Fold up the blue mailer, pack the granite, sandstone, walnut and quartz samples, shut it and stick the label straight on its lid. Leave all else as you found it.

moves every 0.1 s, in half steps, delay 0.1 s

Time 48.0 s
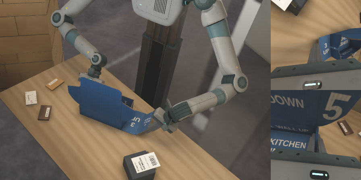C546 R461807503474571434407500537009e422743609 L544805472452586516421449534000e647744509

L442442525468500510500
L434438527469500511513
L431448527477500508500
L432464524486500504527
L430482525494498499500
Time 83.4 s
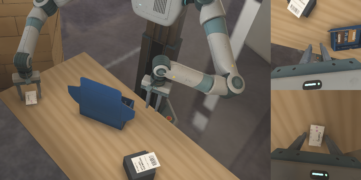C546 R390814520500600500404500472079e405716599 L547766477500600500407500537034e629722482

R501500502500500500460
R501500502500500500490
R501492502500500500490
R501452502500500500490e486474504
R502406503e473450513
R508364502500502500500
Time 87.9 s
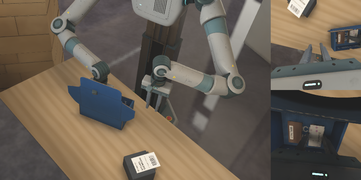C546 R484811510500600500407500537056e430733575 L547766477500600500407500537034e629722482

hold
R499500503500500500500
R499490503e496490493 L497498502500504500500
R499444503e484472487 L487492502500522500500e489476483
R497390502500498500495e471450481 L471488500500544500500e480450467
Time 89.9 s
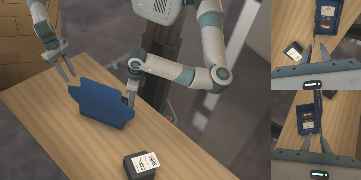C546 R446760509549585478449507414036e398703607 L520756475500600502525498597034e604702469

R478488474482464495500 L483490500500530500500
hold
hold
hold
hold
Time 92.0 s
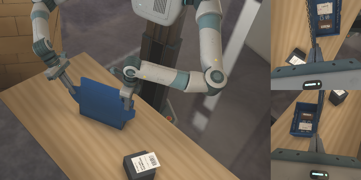C546 R453775501552582476456502410002e403712601 L518768476501600501531498595002e603708471

R523500528501588502500e503544580 L502500525500410500500
R528500527501592502500e527578569 L501500526500406500500
R531500520503594501500e548604547 L498500526500402500500
R533502516503598501500e562610521 L497500524500400500500e488508503
R534502511503600501500 L493500522500396500500e486502500
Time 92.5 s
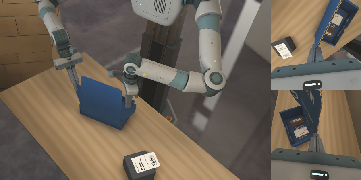C546 R457775506527582450412501453002e406725618 L518768480501600501469499595002e602712473

R536502507503602501500 L490500521500396500500
R536502503500600500500 L488500518500396500500e482506502
R534502501498598501500 L488500518497400502500e483498500
R533504502491586501500 L490502521492412506500e491500501
R530508509482570502500 L496506527482428510500
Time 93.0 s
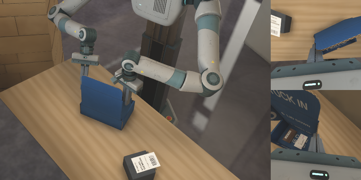C546 R463775508488581443402500520002e424746609 L516768484500600500416500554002e599712473

R525514519468546507500 L506512537470452516500
R521522532456526513500 L515518548458472521500
R518528538449508517500 L520524554448490523500
R515532540446500520500e520532626 L524530556445500522500
R512532535450496522500e516520617 L520530551447504519500
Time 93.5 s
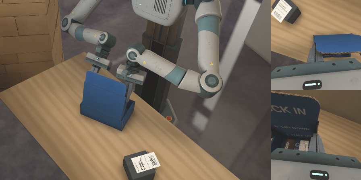C546 R468778511466562429410502544002e436757623 L518771491489596474405498530002e601719476

R510530532456494520500e515512598 L516528542452504515520
R508524523468496514500 L512520528466502511500
hold
R506508508494498502500 L504502509
L503498505
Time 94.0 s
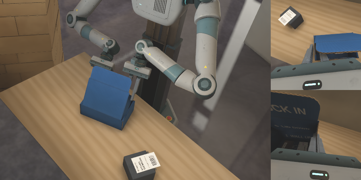C546 R469782516463539416409503542002e438759636 L520775498481585451405497532022e600726480

R502502503 L516472513508502497500e502482489
L533440521514504493503e502442467
L557428505532512483500e542400448
L570434479549524472513
L560444460549548465500
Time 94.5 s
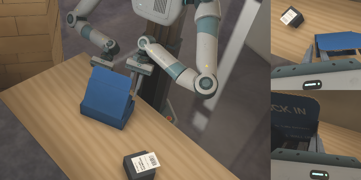C546 R469783516463538415409502541002e438759636 L525768499483590459407499536037e604715474

L531444453538574467513
L503440457525596473500
L483440461516608477513
L474442465511612481500
L467444469509614482508
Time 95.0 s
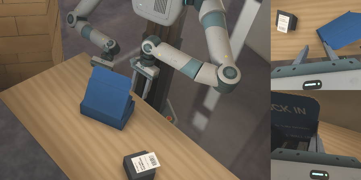C546 R469783516462538416409502542002e438759636 L530759492490598485433505574064e614699469

L454450478508616483500
L437456492508616483500
L409470515506608484500
L381484539506598484500e349474498
L363496558504574488500e333488509
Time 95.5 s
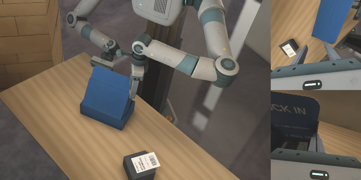C546 R469783516462538416409502542002e438759636 L518749488496600498511503599072e598687465

L358502564503546493500e333494521
L390504555501522497500
L434502535
hold
hold
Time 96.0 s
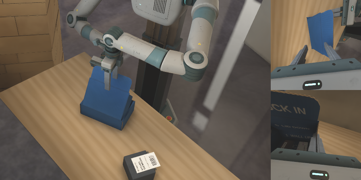C546 R469783516463538415409502541002e438759636 L496750498501600500537500593072e575686469

hold
hold
L506506513
L512514525
L516522535
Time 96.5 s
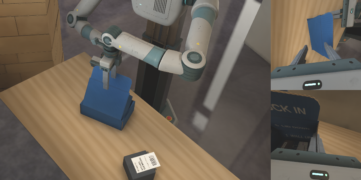C546 R469783516462538416409502541002e438759636 L496750498500600500537500593072e575686469

L517524539
L517528539
L516534538
L513542534
L512550528
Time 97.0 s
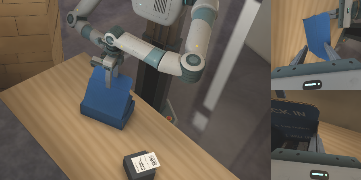C546 R469783516463537415409502541002e438759637 L498755505500600500537500593072e575690469

L509556520
L505556511
L502554503
R500500500503500498522 L501546497
L499532496
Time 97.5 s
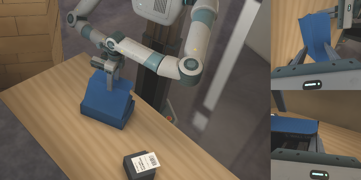C546 R469783516463537415409502541002e438759637 L500764508500600500537500593072e575696471

hold
L499508496498500501500
R506496508 L501504497
R521478546
R531462585503500498500e497494550
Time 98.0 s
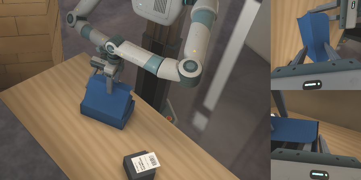C546 R469783517463539416409503541024e438759637 L500768508500600501537499593072e576699471

R493466594520496494500e453464548
R438480576538494489510e403424524
R402498530554492483500
R398508492560492479500
R409512462564494476514
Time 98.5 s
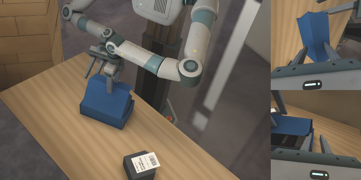C546 R465779530467552421408501539034e428751643 L499768508500600501537500593072e576699471

R429510434565498475500
R443508415567500474515
R455506398570500472500
R460506390572500471513e496442300
R470508390569498470500
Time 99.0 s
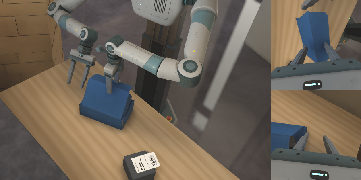C546 R448782515481588456407499538076e415736611 L499768508500600501537499593072e576699471

R480510395566500473500
R507524406558500475504
R550548416549500479500
R590572430538500484500
R619590444527500489500
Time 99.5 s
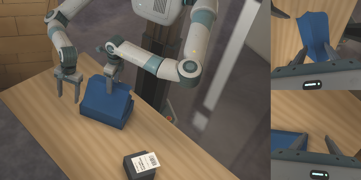C546 R448787495498600495407500537080e426729577 L499768508500600501537499593072e576699471

R619590466518500495500
R600582495511500498500
R569560514
R538536518
hold
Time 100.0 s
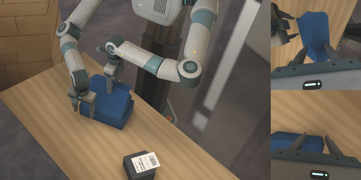C546 R466802490502600507407500537080e440734567 L499768508500600501537499593072e576699471

hold
R502502503
hold
hold
hold
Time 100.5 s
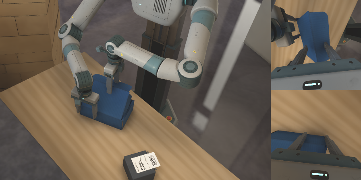C546 R469804492502600506407500537080e441736568 L499768508500600501537499593072e576699471

L506518506497500499494
L508534512496500501490
L510550518488500503500
L508556516478500507495
L508556516461500514500
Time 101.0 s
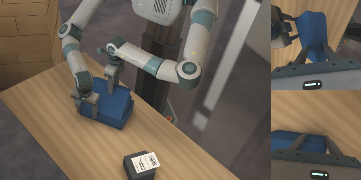C546 R469805492502600506407500537080e440736568 L500773510499600498537502593058e576701472

L509552513449500520496
L507548514441500523500
L506542513442500525500
L504536509449500520497
L503532508455500519493e459540532
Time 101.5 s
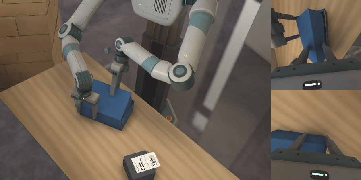C546 R468804492502600506407500537080e440736568 L502783513485592463534540585051e570712478

L504526509461500514500
L504522514466500513503
L504520514473500511500
L506520516486500507514
L510520522511500495500
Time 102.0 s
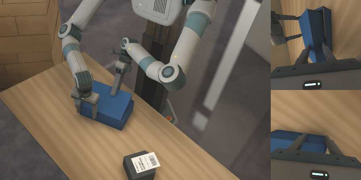C546 R468805492502600506407500537080e440736568 L502788515478580444529561574066e563719484

L513518530539500483504
L516518535556500476500
R497492502500500500489 L515520533563500475500
R468468502 L511520527560500479500e550478471
R433440504500500500470 L508520519556500479500
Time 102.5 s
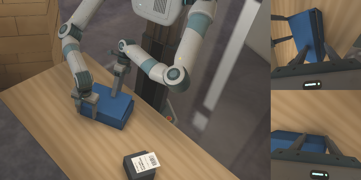C546 R468804492502600506407500537069e440736569 L505792520489595471535531588070e570717480

R397424516 L505520511545500484500
R387420533500500500472 L503520508534500487500
R411418558497500499500e418464558 L502520506525500490500
R452412576494500502480 L501516504517500493500
R511412584491500504500e430470561
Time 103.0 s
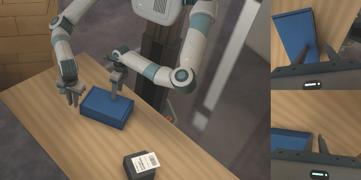C546 R451790497503600505407500537006e429730574 L505796521498600493537507593070e575716478

R556420583489500505500e436458545 L504498499504500499497
R561444562e455458523 L519462482496504505500
L536428461489510512493
R521488517 L546426425475520527500
L553450399461528538493
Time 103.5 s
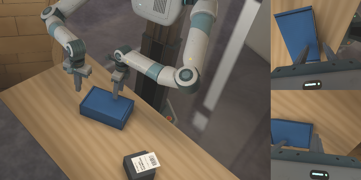C546 R457778509500600499407500537000e417723583 L508790518495600493539509592060e579713476

R507498503 L552480381452536547500
L550492374446538553492
L549496373445540554500
L549498373446540556494
L553498371445540554500
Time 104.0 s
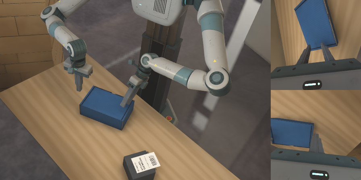C546 R458778509500600500407500537000e417723583 L518787492455583466549554568039e618708473

L559500369446540553496e702496560
L568500372450536548500e681494569
L578502375456532542500
L581504388466526532500
L582508399472520523500
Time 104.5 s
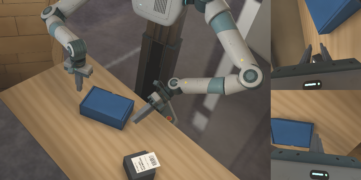C546 R458778509500600500407500537000e417723583 L528786469427553458539584538035e647708482

L579506410481516518500
L572506420485512513500
L563504433488510511500
L555504442488506508500e534522540
L551502447490506507500e519510521
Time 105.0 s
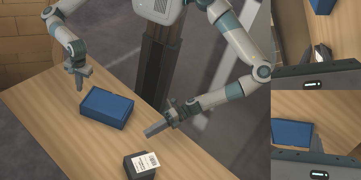C546 R458778509500600500407500537000e417723583 L543788452417539460532592524035e664710495

L546502450490504507500e504492499
L552506441490506509500e490476478
L563510429487508513500e474476465
L571522423486512514500
L567534431487512513500
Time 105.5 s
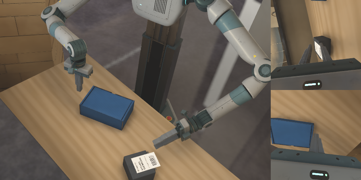C546 R458778509500600500407500537000e417723583 L554790439414531460527595515035e666709495

L549536450491512511500
L528526474
L512512489
hold
hold
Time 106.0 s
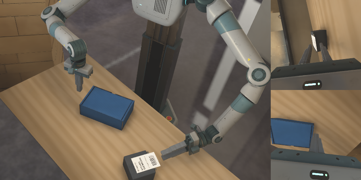C546 R458778509500600500407500537000e417723583 L562795431410524464522597509035e659711491

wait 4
L498496504
hold
L498496504
L498496504
hold
hold
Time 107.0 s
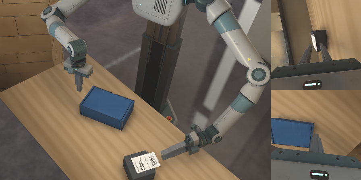C546 R458778509500600500407500537000e417723583 L561795431410524464522597509035e659711491

L483498497
L467500491
L453500484
L450500483
L458498485
L467498491
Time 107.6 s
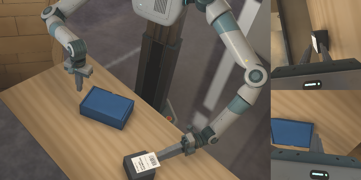C546 R458778509500600500407500537000e417723583 L555795428410524464522597509035e654713489

L482496495
L490496499499500498465
L494496502
hold
hold
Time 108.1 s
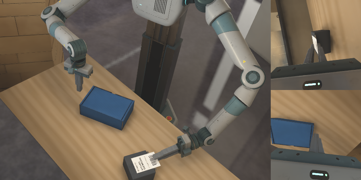C546 R458778509500600500407500537000e417723583 L552795427410524464523597509000e653713488

L499494503
L501480504
L499460510
L491434523
L478420539500498500500
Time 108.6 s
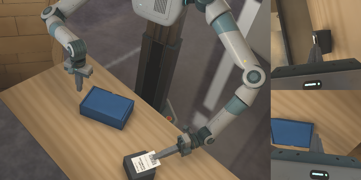C546 R458778509500600500407500537000e417723583 L551792427410524464523597509000e656711489

L464424553500492500500
L453438566500488500500
L448454573498484501500
L448470576499482503500
L451482574499480503500
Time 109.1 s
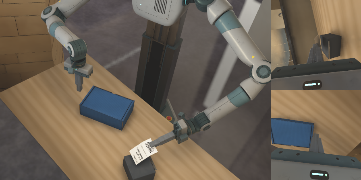C546 R458778509500600500407500537000e417723583 L545781436412524459522597510000e663710494

L453490570500480500500
L455496569500478500500
L443498584500472500500e457548497
L430502607500464500500e431574498
L417504628501458497500
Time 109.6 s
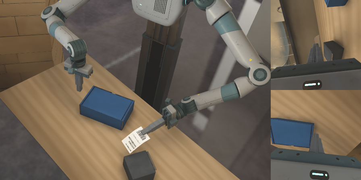C546 R458778509500600500407500537000e417723583 L536778450418523447519597513000e662719498

L412504639501454497500
L410504642501452497500
L409500644501450497500e331664571
L409498644502450499500e312660593
L410498642502452499500e301646612
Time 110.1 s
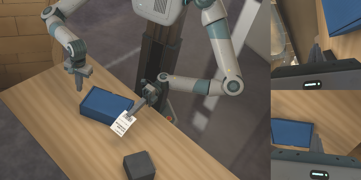C546 R458778509500600500407500537000e417723583 L516779478440524423514597519000e632750507

L413500636500456500500e309622624
L421500626500462500500e326594624
L429502613500472500500e356566609
L439504599e389542589
L456504571500492500500
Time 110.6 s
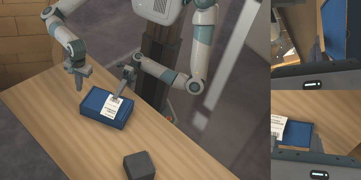C546 R458778509500600500407500537000e417723583 L501779501461524411509597522000e605767526

L475504541
hold
hold
hold
hold
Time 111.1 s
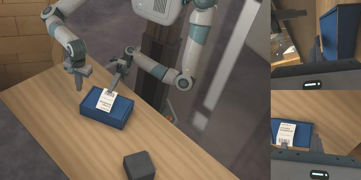C546 R458778509500600500407500537000e417723583 L495780510464524410509597522000e595770534

hold
hold
L503498501
L504498499
hold
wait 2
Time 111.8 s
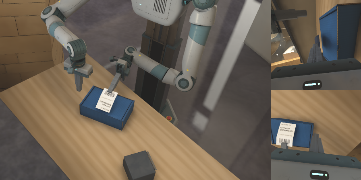C546 R458778509500600500407500537000e417723583 L495780510464524410509597522000e596770534

R542504487 L507508507
R582512471 L509518513
R619518458 L511528519
R631520455 L512530521
R628524457 L511530519
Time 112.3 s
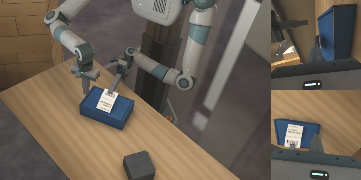C546 R472781504500600500407500537000e426726574 L497784512464524410509597523000e597771536

R619530461 L510528518
R594544468 L506526516
R573556475 L504526514
R543560485e537522487 L504518509
R522554493
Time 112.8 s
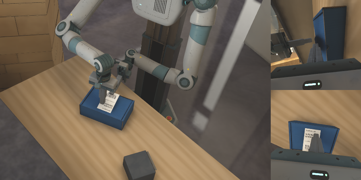C546 R489788498500600501407500537000e438731566 L498789514464524410509597522000e598772538

R509542499
R503530501
R501516502
L501498502500500500514
hold
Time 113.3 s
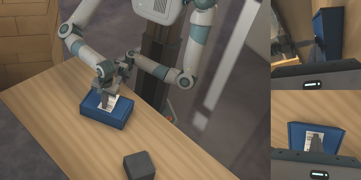C546 R491795497500600500407500537000e441734566 L498789515464524410509597522014e598772539

hold
hold
L503498505
L508492523
R501504504 L522486543e516510530
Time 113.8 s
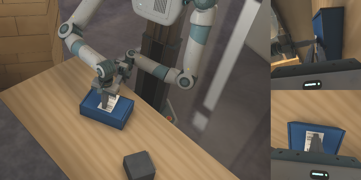C546 R491795497500600500407500537000e441734566 L498789516464524410509597523014e599772539

R503490512 L549476544e546512539
R510478525 L579468531
R519476545 L610460498e616498518
R525484558 L629454473e637484499
R521508549 L639446452e646470477
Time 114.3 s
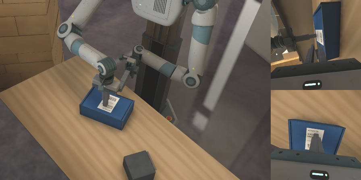C546 R492793501500600500407500537000e440734567 L510785520464525410509597523014e608773544

R514524532 L638436441e640456454
R504526514 L634428434e633444440
R502516506 L622428435498498501519e621438440
R503492512 L589444452e585452455
R508478526 L550466474497498499520
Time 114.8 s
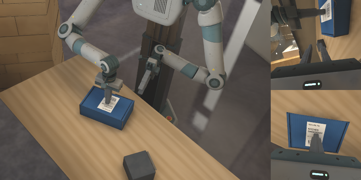C546 R494795506500600500407500537000e439737570 L538771508464525410509597523033e640763535

R517476547
R520484559 L504494499497500499519
R517508551
R512524533 L501498504500500500519
R506526513
